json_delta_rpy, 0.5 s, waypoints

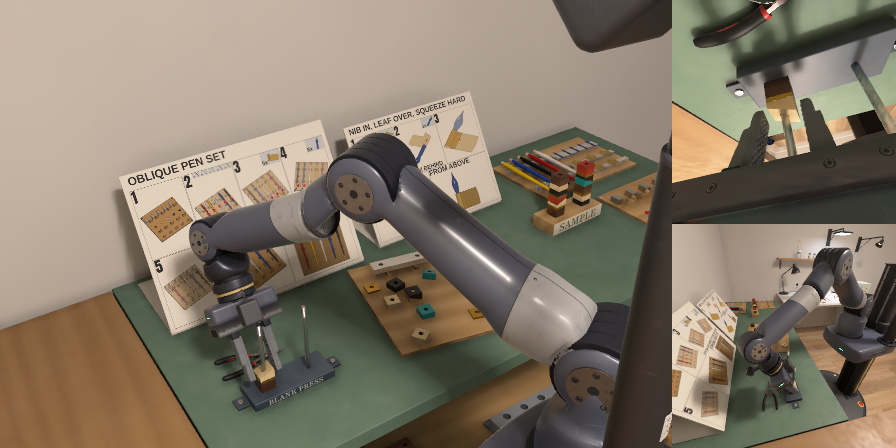R 518 218 56, -53 6 -85, -13 -99 1, 36. Base. Camera -283 668 876, 68 -52 -52, -63 -78 -4

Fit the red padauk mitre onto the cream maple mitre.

{"arm": {"position": {"x": 20.4, "y": -10.2, "z": 19.5}}}
